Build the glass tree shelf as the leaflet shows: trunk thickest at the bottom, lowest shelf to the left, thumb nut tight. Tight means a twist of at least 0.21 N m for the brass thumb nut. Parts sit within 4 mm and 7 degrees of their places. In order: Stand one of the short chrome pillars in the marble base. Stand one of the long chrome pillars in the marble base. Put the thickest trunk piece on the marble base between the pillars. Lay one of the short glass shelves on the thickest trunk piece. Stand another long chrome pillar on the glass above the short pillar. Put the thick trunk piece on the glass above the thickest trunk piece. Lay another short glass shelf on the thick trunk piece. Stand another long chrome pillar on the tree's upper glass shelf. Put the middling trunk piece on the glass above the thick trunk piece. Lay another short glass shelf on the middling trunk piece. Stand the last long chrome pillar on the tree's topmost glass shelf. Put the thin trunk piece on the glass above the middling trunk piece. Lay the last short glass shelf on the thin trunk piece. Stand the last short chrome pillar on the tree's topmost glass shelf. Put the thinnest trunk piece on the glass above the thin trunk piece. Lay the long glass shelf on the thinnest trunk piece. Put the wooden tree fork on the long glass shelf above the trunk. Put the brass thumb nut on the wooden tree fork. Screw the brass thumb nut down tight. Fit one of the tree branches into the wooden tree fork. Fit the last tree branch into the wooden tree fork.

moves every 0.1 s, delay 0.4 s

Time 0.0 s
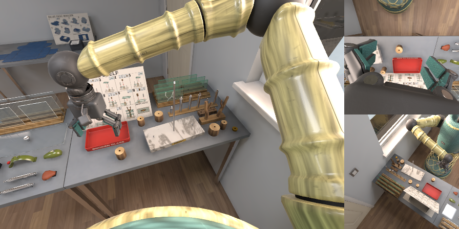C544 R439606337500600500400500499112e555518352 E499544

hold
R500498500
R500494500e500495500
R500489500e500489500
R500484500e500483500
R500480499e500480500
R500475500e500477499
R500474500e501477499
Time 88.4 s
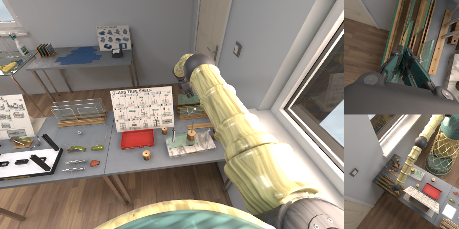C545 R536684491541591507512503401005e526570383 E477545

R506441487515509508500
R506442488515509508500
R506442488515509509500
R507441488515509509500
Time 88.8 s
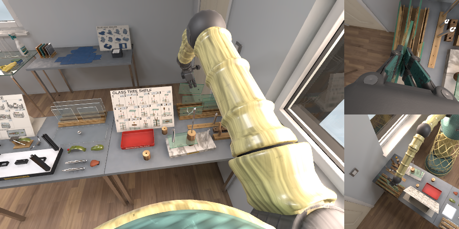C545 R538659487533592521502522402005e526536376 E477545

R508441488515509508500
R507442488515509508500
R506443487515509509500
R507445485515508510500
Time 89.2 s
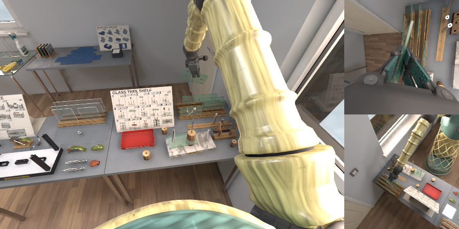C545 R541634482525589539485543411005e527509364 E477545

R509447483515508510500
R510450482515508511500
R509452480514508512500
R510456477513507513500
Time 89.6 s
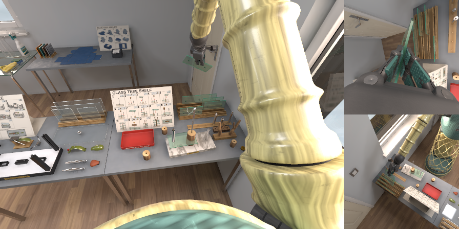C545 R544610477520581556467559426005e526490349 E477545

R511459475512507514500
R513464473512506515500
R513467471511506515500
R512472469510505516500
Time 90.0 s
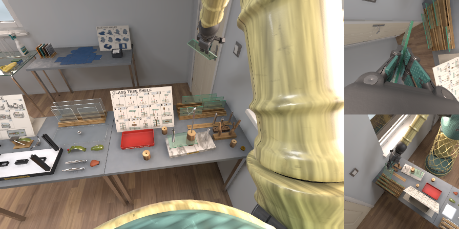C545 R548588470514570570449566445005e527475334 E477545

R512474468509505517500
R514478466509504518500
R515482465509503518500e565488465
R513488469507502515500
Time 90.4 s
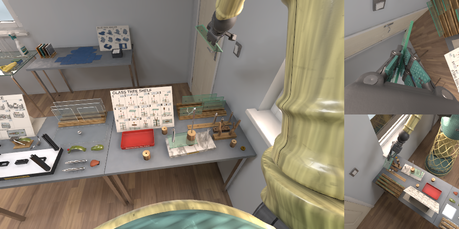C545 R554572458508558581431561462005e538463318 E477545

R510492475505501513500e533495477
R507494478504501512500e499494483
R506494474505501514500e475492485
R508495468505501516500e466492486
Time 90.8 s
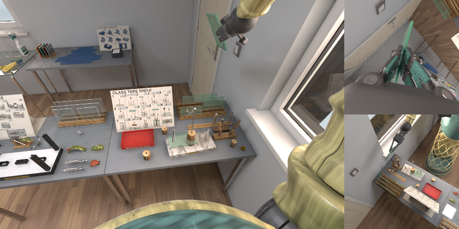C545 R560563444499548588415546475005e560455302 E477545

R508498466505501519500e473495489
R509501468504501520500e482497493
R508506472503501520500e492499497
R504509475502501520500e501500501
